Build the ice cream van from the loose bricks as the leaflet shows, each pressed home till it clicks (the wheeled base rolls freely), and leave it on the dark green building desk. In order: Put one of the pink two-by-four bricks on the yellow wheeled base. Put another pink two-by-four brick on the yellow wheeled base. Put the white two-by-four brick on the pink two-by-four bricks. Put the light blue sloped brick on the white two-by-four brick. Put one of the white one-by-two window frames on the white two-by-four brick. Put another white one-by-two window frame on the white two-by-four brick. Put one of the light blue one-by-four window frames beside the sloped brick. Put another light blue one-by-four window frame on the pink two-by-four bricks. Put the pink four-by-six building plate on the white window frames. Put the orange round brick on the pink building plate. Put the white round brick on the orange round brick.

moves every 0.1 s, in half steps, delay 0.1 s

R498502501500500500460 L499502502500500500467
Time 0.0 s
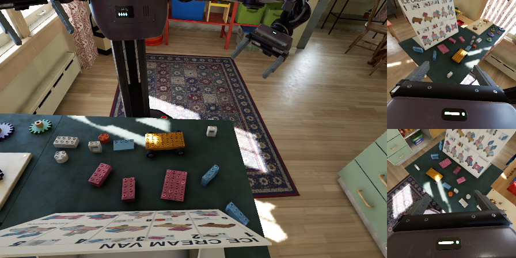C546 R417559373553573458440498420110e319538435 L547573389438553443430494571110e569552501

R498506487500502500460 L503504505500494500500
R496514465500506500460 L508506507501488498500
R496524444499510498500 L516512509501480496500
R497536426499514498500 L521518513504472495500
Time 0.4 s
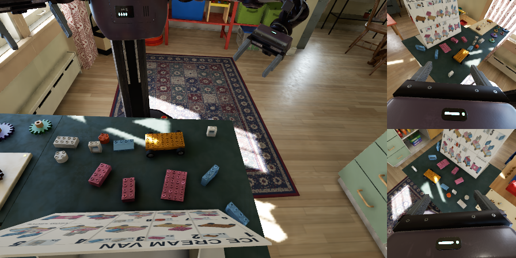C546 R417561368552573456437498422104e320538432 L549574389442554439425495566089e569552503

R495550419499516498460 L524522516504466495500
R496562424499516498462 L525524514503466497500
R496570430499516498500 L523526513503466497500
R496576436499518498500 L523528513506466495500
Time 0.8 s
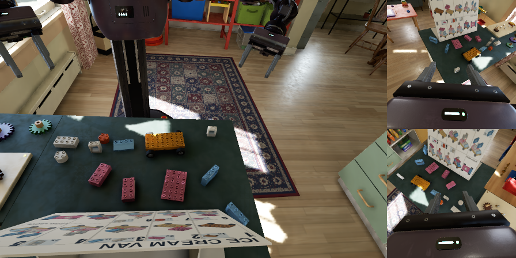C546 R417572350548573451429499430047e322540423 L555579392461558428411496546077e567551515

R497582443496518499500 L521528513505466497500
R497586447496516499500 L519530512505466497500
R496582453499514498500 L519532512505466497500
R495574461499514498500 L519532512505466497500
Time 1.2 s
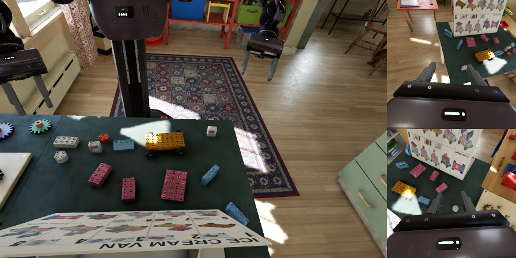C546 R417591337542572445421500439045e324544417 L560585394482562423402497520077e565549522

R497560470498512499500 L519532512505466497500
R499544477498510499500 L519532512505466497500
R498530485 L519532512505466497500
R499522491498504499500 L517532513507466498500
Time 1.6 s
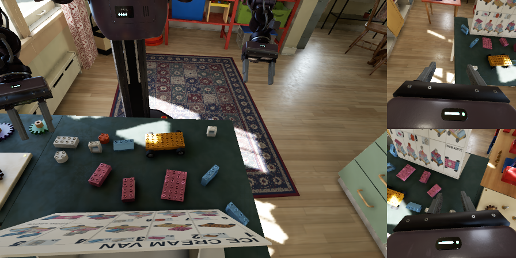C546 R417602331538571441416500446045e326549412 L564592396503565424400498494077e564548525

R499512496 L515534513506466500500
L517534513506466500500
L515532513506468500500
R499502502 L514528510504472499500
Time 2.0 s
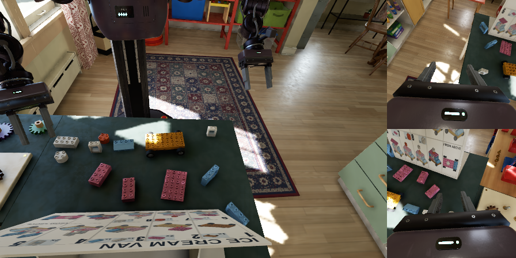C546 R416604329537571440415500447045e327550411 L568599399523568431405499468077e565549522

L510524509504476499500
L508518509504482501500
L505512506502488501500
L503508505502492501500
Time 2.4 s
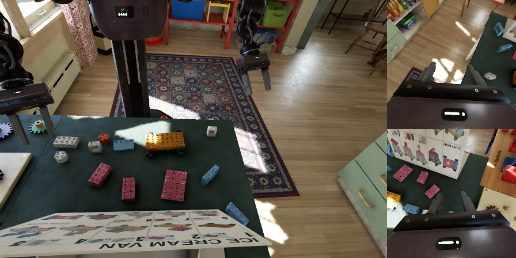C546 R417605329537571440415500447045e327550411 L570603401533570437412500453077e566552518

L501506504
L501504502500498500500
hold
hold
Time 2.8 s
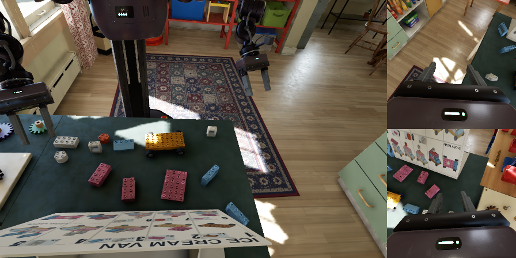C546 R417604329537571440415500447045e327550411 L570604401535571439413500450077e566552517

hold
hold
hold
R497502503 L499502504
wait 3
R499502502 B500501499
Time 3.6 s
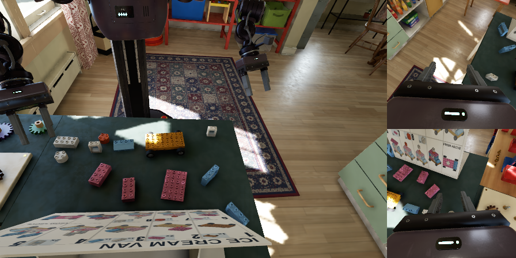C546 R416604330538571440415500447045e327550412 L570604401535571439413500450077e566552517

B503506490
B507515474
B511525458
R506502502500500500500 B515533446
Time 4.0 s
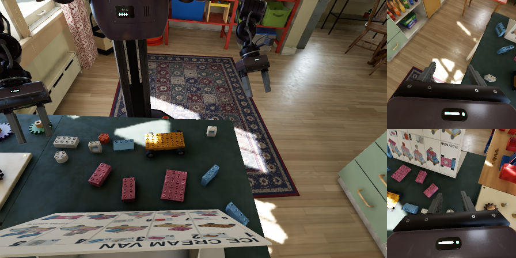C546 R413605330535571439413500450045e327550416 L570604396533571438411500454077e571552512

B517538438
B518539435
B518537437
B516532444
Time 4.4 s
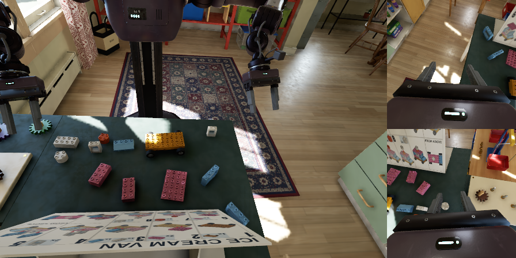C546 R403605337524571433406500467045e333550436 L569605373521571433404500470077e590553486

B512525455
B507517471
L496498504 B503508487
hold
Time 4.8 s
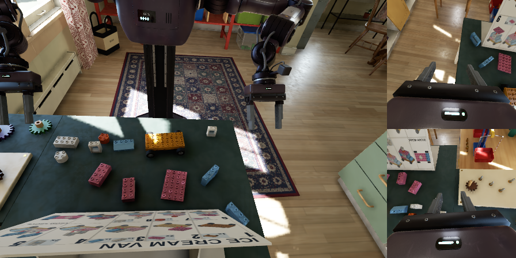C546 R395605342514571431402500480045e340550451 L565605355511571431401500484077e601552464

hold
hold
hold
hold
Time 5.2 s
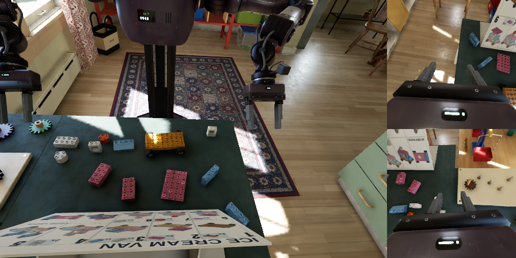C546 R394605343514571431402500481045e340550451 L564604355511571430401500485077e601552464

hold
hold
hold
R522498496
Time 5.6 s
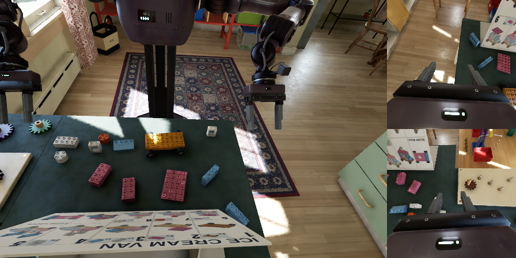C546 R395605343514571431402500481045e340550451 L564604355511571430401500485077e601552464

R549496489
R575498481
R591502478
R601508477
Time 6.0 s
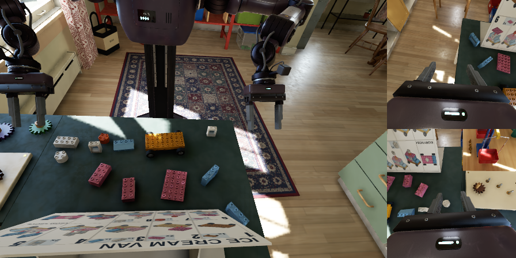C546 R407604339514571431402500480045e343558443 L564604355511571430401500484077e602552464

R603512477
R601514477498500500500
R601518477
R601522477
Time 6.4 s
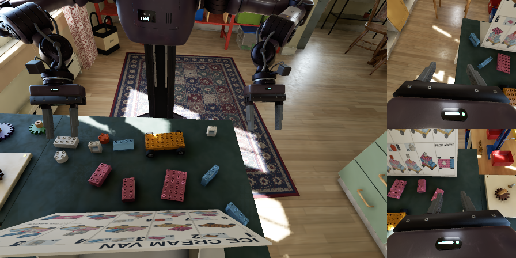C546 R430607334514570430402500480045e355572423 L564604354511571430401500485077e602552464

R599526475
R597532475
R594536473498502498500
R584540472
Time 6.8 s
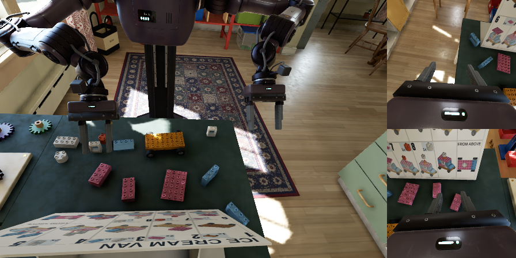C546 R452613328514570430402500481045e372580409 L564605354511571430401500484077e602552464

R570544475
R549540479
R529534484
R513528489
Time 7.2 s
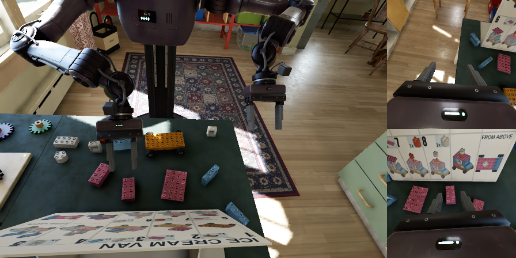C546 R467621322513570430402500482045e384583403 L565605355511571430401500484077e602552464

R506520494
R500512496
hold
hold
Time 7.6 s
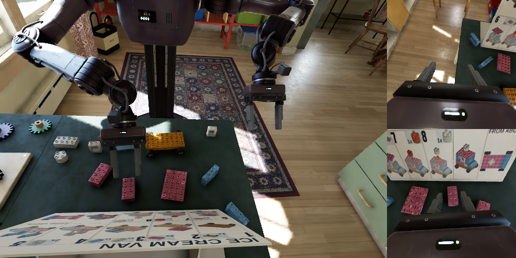C546 R468625320513570430402500481045e386583402 L564604355511571430401500485077e602552464

R498502502
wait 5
R496502502
hold
hold
hold
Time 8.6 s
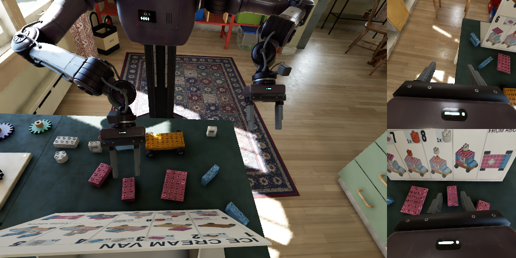C546 R468625321514570430402500481045e386583402 L564605355511571430401500485077e602552464

R497516492
R497530486500498500500
R499538484
R501540484
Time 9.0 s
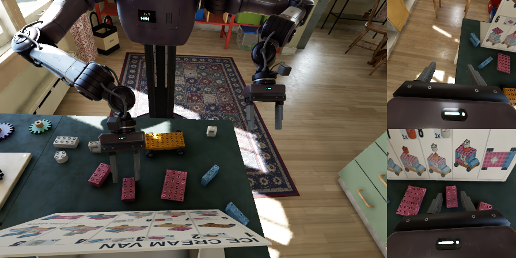C546 R468629318514570430402500481045e386583402 L564605355511571430401500485077e602552464

R501534488498500500500
R501524492498500500460
R500514496500500500460
R498506500500500500460
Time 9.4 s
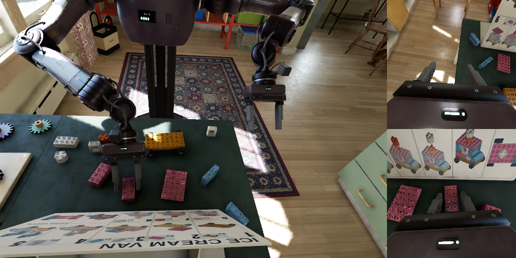C546 R468636316514570429402500481045e388584401 L564605355511571430401500485077e602552464

hold
hold
R498502500500500500469
hold
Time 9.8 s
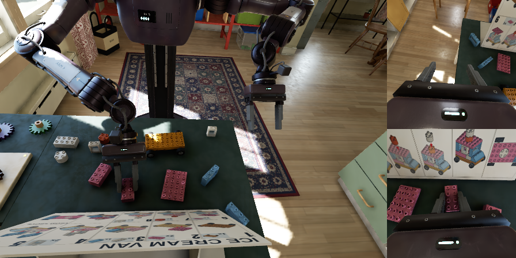C546 R468636316514570429402500481030e388584401 L564604355511571430401500485077e602552464

hold
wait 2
R500486502500496500500
R502470506500490500500
R507462514500482498500
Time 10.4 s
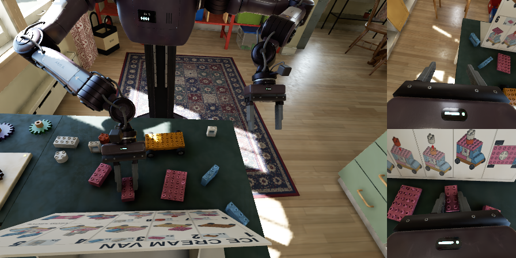C546 R469634316515570430402500478030e387583401 L564605354511571430401500485077e602552464

R513466521500472498500
R518472529500466500500
R522478535500464500500
R525482536500464500500
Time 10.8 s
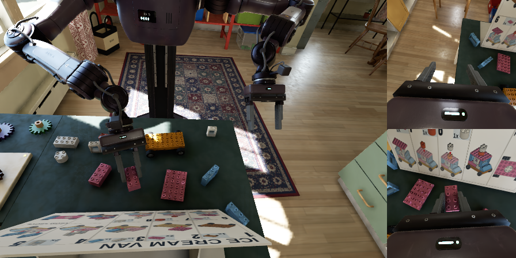C546 R472627321530570435409500458030e382580402 L564604355511571430401500485077e602552464

R525486540500466500500
R525488542500466498500
R525490542500464498500
R525490542500464500500
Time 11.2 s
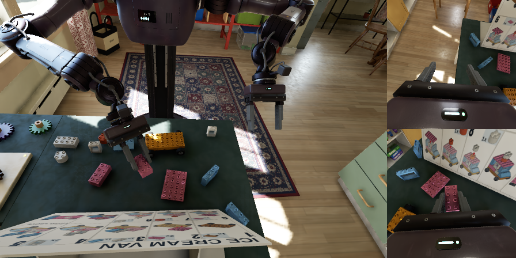C546 R478623330547569445424500435030e378578403 L564605355511571430401500485077e602552464

R523492543500464500500
R523494543500464500500
R523494545500466500500
R523496545500466500500
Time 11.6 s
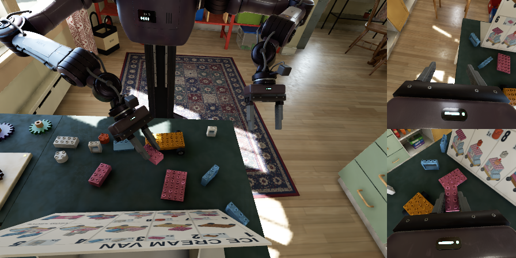C546 R484621339560569460445499417030e376576404 L564605355511571430401500485077e602552464

R523496545502464500500
R523496547502464500500
R523498547500466500500
R521500547500466498500
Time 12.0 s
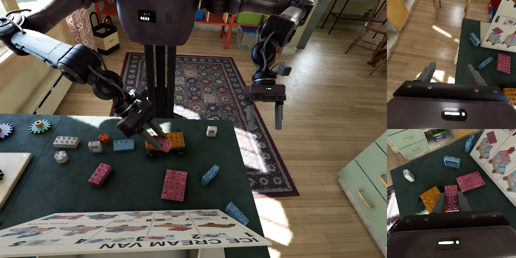C546 R489620349568570478469500405030e377575403 L564605355511571430401500485077e602552464

R521500545500464498500
R521502545500464500500
R521504547500466500500
R517506543500468500500
